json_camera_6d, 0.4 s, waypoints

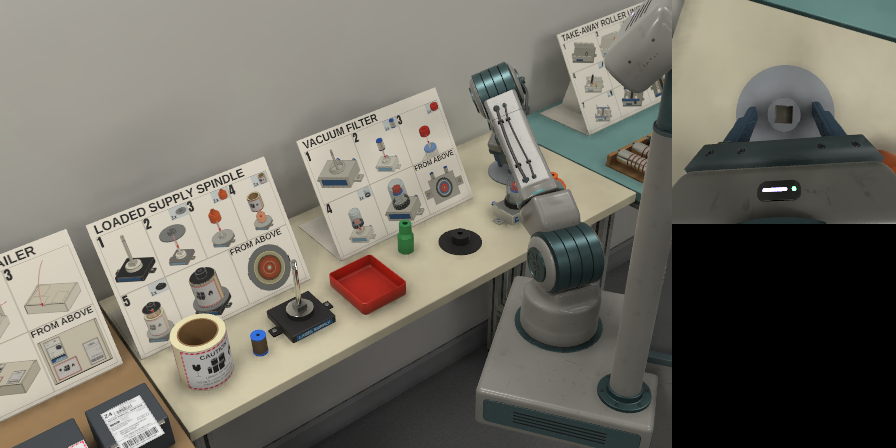R 489 -158 2135, 33 46 83, 84 26 -48, 79. Base. Camera 1133, -8 -82 -56
{"arm": {"position": [0.489, -0.158, 2.135], "rotation": [0.434, -0.849, 0.302, 0.839, 0.259, -0.478], "gripper": 0.079}, "base": [0.000, 0.000, 0.000]}

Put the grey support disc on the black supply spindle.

{"arm": {"position": [0.489, -0.158, 2.135], "rotation": [0.443, -0.845, 0.300, 0.835, 0.266, -0.482], "gripper": 0.032}, "base": [0.000, 0.000, 0.001]}
